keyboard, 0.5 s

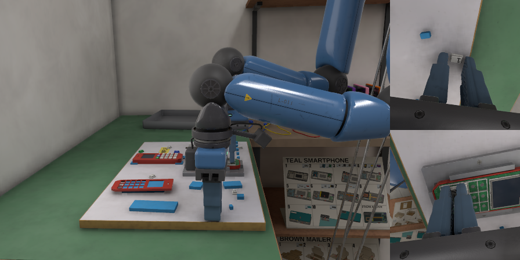R 75 264 851, 0 100 0, -100 0 8, 7. L 25 289 608, 0 100 0, -14 0 -99, 20. Base. Camera 322, -1 22 97, 100 3 0

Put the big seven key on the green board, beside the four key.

R> f1 z5 L> x11
